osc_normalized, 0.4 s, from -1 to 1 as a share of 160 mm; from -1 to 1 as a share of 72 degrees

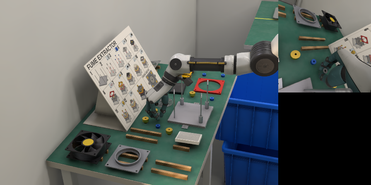R 608 -270 29, 0 0 -100, 87 50 0, 6, tips 15 36 124, 25 55 126, 6 59 125, -10 40 62, -21 39 56. Base. Camera 483 1024 893, 13 -85 -50, -99 -12 -6

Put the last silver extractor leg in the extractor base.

[-0.001, -0.003, 0.111, 0.000, 0.000, 0.000, 1.00, 0.000, 0.000, 0.000, 0.000, 0.000, 0.000, 0.000, 0.000, 0.000, 0.001, 0.003, -0.025, -0.005, 0.005, -0.018, 0.000, 0.000, 0.000]
